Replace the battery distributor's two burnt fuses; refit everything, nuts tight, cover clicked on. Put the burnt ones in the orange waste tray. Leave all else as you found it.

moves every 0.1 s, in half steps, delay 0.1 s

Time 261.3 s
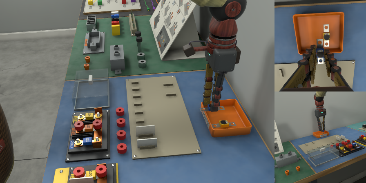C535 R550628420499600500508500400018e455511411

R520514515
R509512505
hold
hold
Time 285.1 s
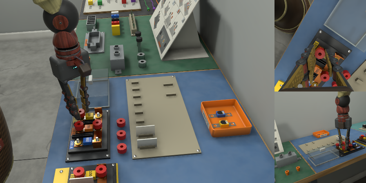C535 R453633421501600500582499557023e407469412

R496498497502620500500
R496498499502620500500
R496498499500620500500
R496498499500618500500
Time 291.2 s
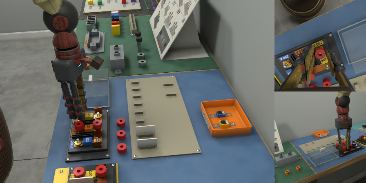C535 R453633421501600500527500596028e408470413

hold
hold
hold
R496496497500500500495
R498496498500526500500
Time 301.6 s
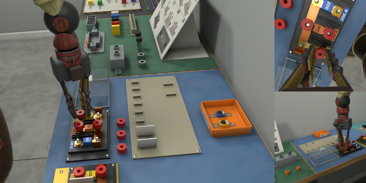C535 R453634422500600501413500451025e409470413

hold
hold
hold
R496478497
R501460496500496500500
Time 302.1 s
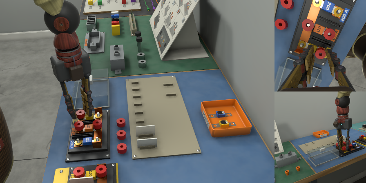C535 R453634421500600500413500450031e409470413

R509454495500480498500
R515460496500464500500
R525476496500448500500
R533492495500436500500
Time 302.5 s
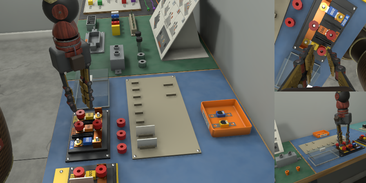C535 R455625421501600501421501439031e404465411

R541500494500422500500
R544500492500412500500
R544500490500408500500
R544500490500408498500
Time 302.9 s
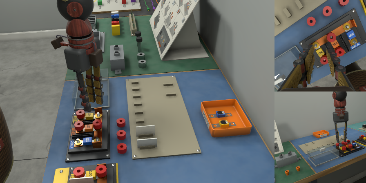C535 R464625420500600501467501406031e408467411

R544500492500408498500
R544500492500408498500
R542500492500414498500
R537502493500424498500
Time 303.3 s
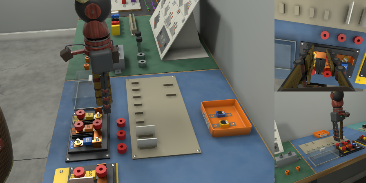C535 R474626418500600501535501406031e415470410

R531512494498438498500
R523524495498452498500
R511536496500470500500
R505536497500488498500
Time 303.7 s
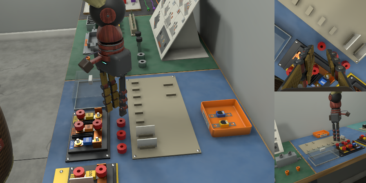C535 R482629417500600500574500433031e420475410

R498522498500496498500
hold
hold
hold
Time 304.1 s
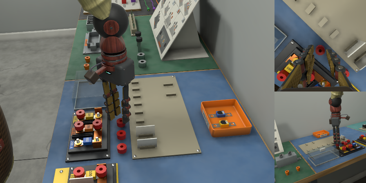C535 R482635417500600500579500438031e424478410

hold
R500504500
R500512500
R500516500
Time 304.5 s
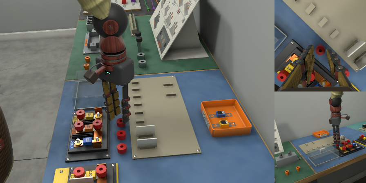C535 R482635417501600500578500438031e424478410

R500512500
R498506500
hold
hold
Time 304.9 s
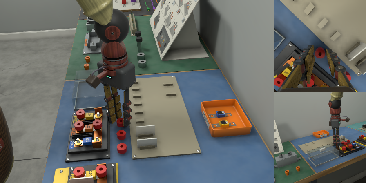C535 R483639417501600500578500438031e426481411

R496496497500500500488
hold
hold
hold
hold
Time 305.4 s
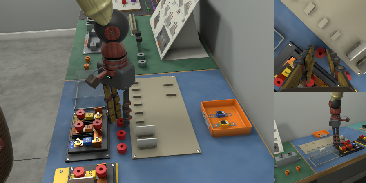C535 R483639417500600500578500438030e426481410

hold
hold
hold
hold
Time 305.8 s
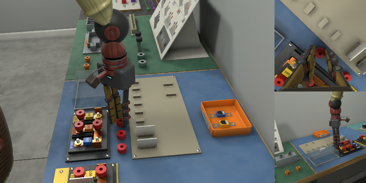C535 R483639417500600500578500438023e426481410

hold
R496478499500498500500
R496458499500492500500
R490448501500474500500
R484450502500454500500
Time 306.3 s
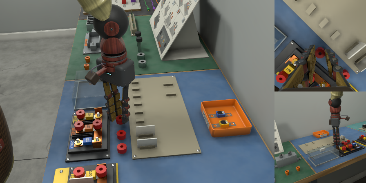C535 R482635418501600500580500440023e423478410

R477466505500434500500
R475482506500420500500
R471492508500410500500
R471492508500404500500
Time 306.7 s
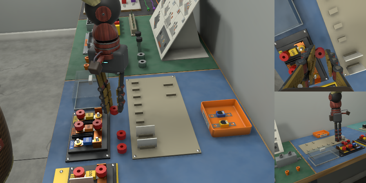C535 R478628419501600500598499483023e417473411

R467490507500400500500
R467490507500398500500
R469490507500400500500
R471492506500406500500
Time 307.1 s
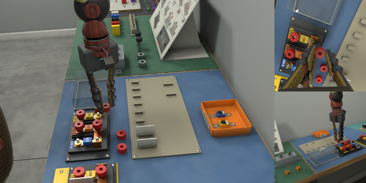C535 R472626421501600500584499554023e413470411

R475494504500422502500
R479498503500440502500
R486510502500460500500
R490522501500476500500
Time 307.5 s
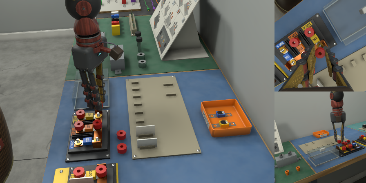C535 R467626422500600500539500592023e410468412

R494516499500488500500
hold
hold
hold
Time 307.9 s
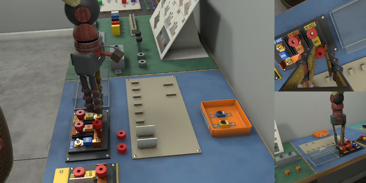C535 R466629423500600500528500596023e412470413

hold
R498500500
hold
R498502500
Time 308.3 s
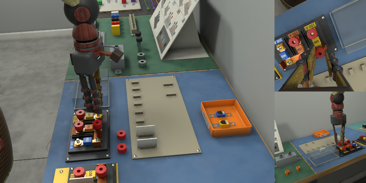C535 R466629423501600500528500596023e412470413

R498502498
R498504498
R498504498
R498504500
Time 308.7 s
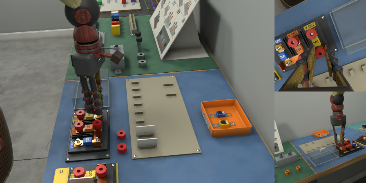C535 R466631423500600500528500596023e413471413

R498502500
R498496498
hold
hold
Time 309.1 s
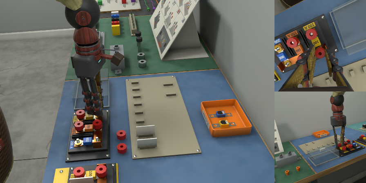C535 R466632423500600500529500596023e413471413

hold
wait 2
R498496500500508500500
R498496500500550500500
R498496500502594500500
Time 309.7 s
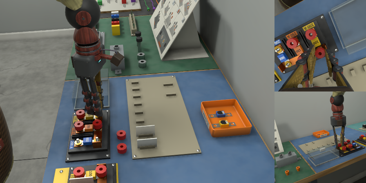C535 R466632423500600500535500594023e413471413

R498496500502614500500
R498496500500618500500
R496496499500620500500
R496496499502620500500
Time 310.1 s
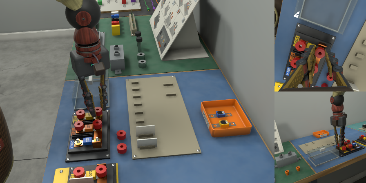C535 R466632423500600500594500535023e413472413

R496496499502618500500
R496496499500618500500
R496496499500620500500
R496496499502620500500
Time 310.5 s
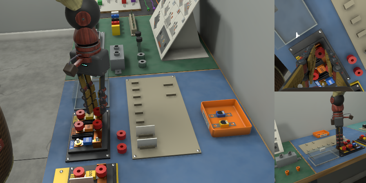C535 R466632422501600500586499449023e413471413

R496496499502620500500
R496496499502620500500
R498496500502618500500
R498496500502618500500
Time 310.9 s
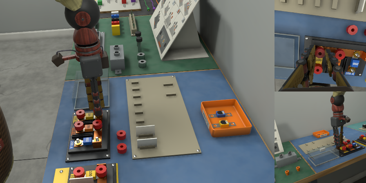C535 R466632422501600500513500401023e413471413

R498496500502620500500
R498496500502620500500
R498496500502620500500
R498496500502620500500
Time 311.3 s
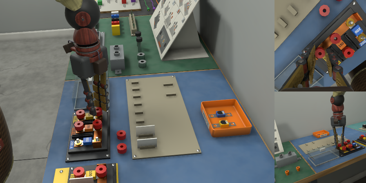C535 R466632422500600500431500428023e414471413

R498496500500618500500
R498496500500618500500
R498496500500620500500
R498496500500620500500
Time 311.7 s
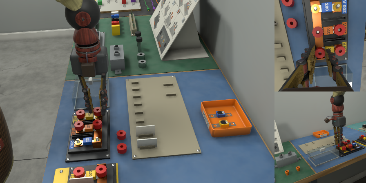C535 R466632422500600500400500509023e414471413

R498498500500618500500
R498498500502610500510
R498498498500570500508
hold
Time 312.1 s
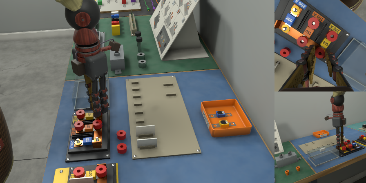C535 R466632423500600501439500579023e414471413

R498496498500504500500
hold
hold
hold
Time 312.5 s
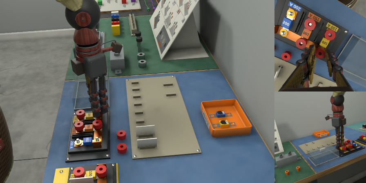C535 R466632423500600500443500582023e414471413

hold
R496498499500490498500
R496498499500450498500
R498496500500406500500
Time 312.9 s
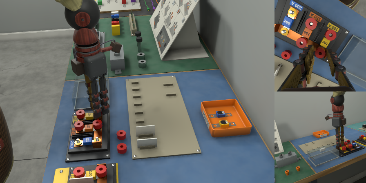C535 R466632423501600500437500577031e414471413

R498494498500386500500
R498496498500382500500
R496498497500380500500
R498498500500380500500
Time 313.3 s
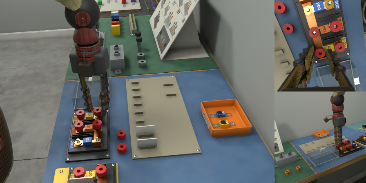C535 R466632423501600500400501504031e414471413

R498496500500380500500
R498496498500382498500
R498496498500382498500
R496496497500380500500
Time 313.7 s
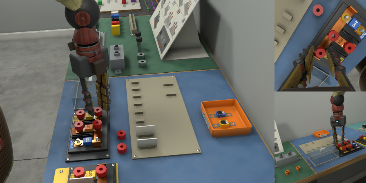C535 R466632423501600501435501424031e414471413

R496498497500380500500
R498498498500382500500
R498496498500382500500
R498496500500380498500
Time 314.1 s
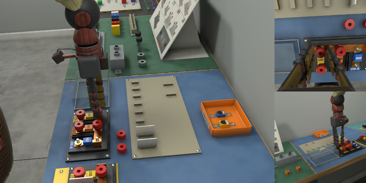C535 R466632423500600501519501402031e414471413

R498498500500380498500
R496498497500382500500
R498496498500382500500
R498496498500382498500
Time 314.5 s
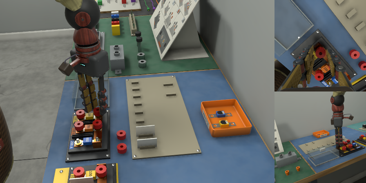C535 R466632423500600501588500453031e414472413

R498496500500380498500
R498496500500380498500
R498498498500382498500
R498498498500382500500
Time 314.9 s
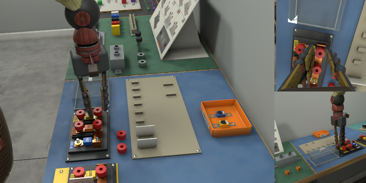C535 R466632423501600501592499540031e413471413

R498498498500382500500
R498496500500388498500
R496498499500430498500
hold
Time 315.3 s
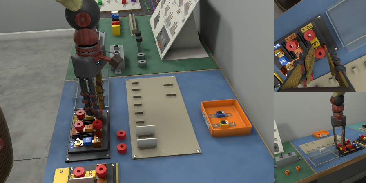C535 R466632423500600501532499595031e413472413

R498496498
R500496498500500500500
hold
R498496498
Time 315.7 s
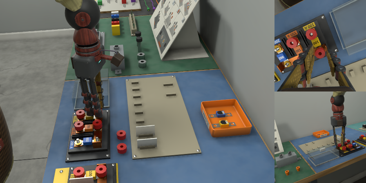C535 R466632423500600501528499596031e413472413

R498496498500500500488
hold
hold
hold
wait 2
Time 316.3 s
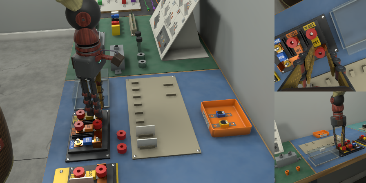C535 R466632423500600501528499596030e413472413

hold
hold
R498496498500508500495
R498496498500550500500
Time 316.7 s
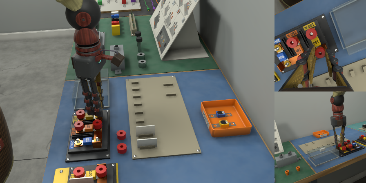C535 R466632423500600500528499596023e413472413

R498496500500594500500
R498496500500614500500
R498496500500618500500
R498496500500620500500
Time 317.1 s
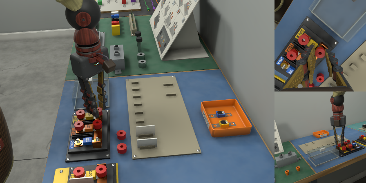C535 R466632422500600500577499564023e413472413

R498496500500620500500
R498496500500620500500
R498496500500620500500
R498496500502618500500
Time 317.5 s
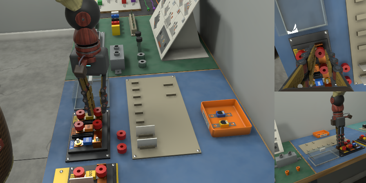C535 R466632422501600500598499480023e413472413

R498496500502618500500
R498496500502620500500
R500496500500620500500
R500496500500620500500
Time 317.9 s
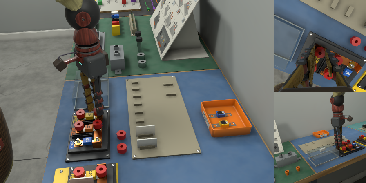C535 R466632422500600500546500411023e413472413

R500496500502618498500
R500496500502618498500
R500496500500620498500
R500496500500620500500
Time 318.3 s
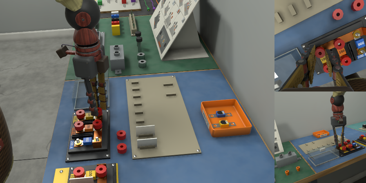C535 R466632422500600500459500409023e414472413

R500496498502620498500
R500496498500620498500
R500496498500618500500
R500496498500618498500
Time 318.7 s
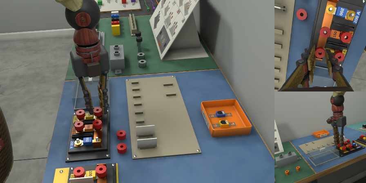C535 R466632423500600500403500475023e414472413

R500496498500620498500
R498496498500620500500
R498496498500612500510
R498496498500570500508
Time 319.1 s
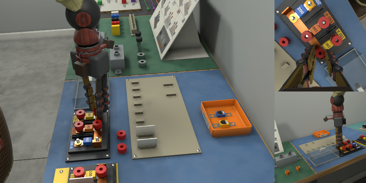C535 R466632423500600500420500560023e414472413

hold
hold
hold
R496498497500500500500
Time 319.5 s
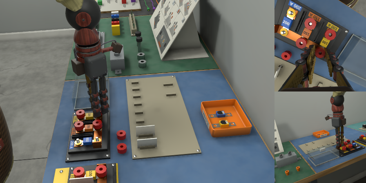C535 R466632423500600500442500582027e414472413

R496498499500492500500
R496496499500450500500
R498496498500406498500
R498496498500386498500
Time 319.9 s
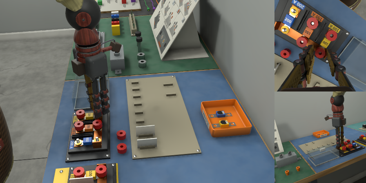C535 R466632423500600500430500572031e414472413

R496496497500382500500
R498496500500380500500
R498496500500380500500
R498496498500382500500
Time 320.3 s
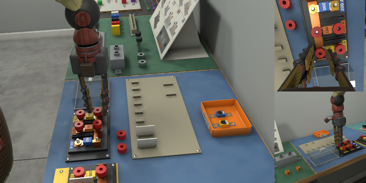C535 R466632423501600500400501492031e413472413

R498496498500382500500
R498496498500380500500
R498496498500380500500
R498496498500382498500
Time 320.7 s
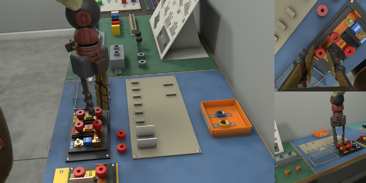C535 R466632423500600500444500417031e413472413

R498496500500382498500
R496498499500382500500
R498496498500380500500
R498496498500380500500
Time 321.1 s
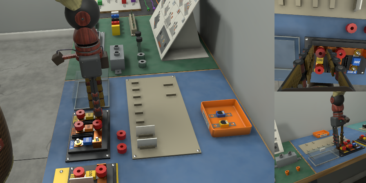C535 R466632423501600500529500404031e413472413

R498496498500382500500
R498498500500382500500
R498496500500380498500
R496496497500380498500
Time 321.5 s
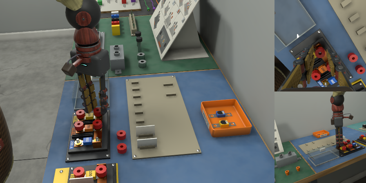C535 R466632423500600500593500463031e413472413

R496496497500382500500
R498498498500382500500
R500498500500380498500
R498498500500380498500
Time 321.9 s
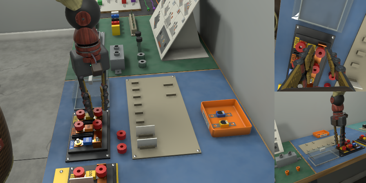C535 R466632422500600500587500550031e413472413

R498496498500390500500
R498496498500432500500
R498496498500476500500
hold
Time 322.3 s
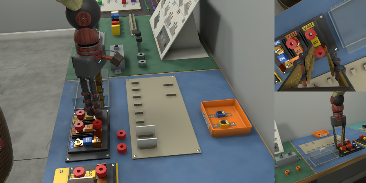C535 R466632423500600500530500595031e413472413

hold
R496498499
R496498499500500498488
hold
hold
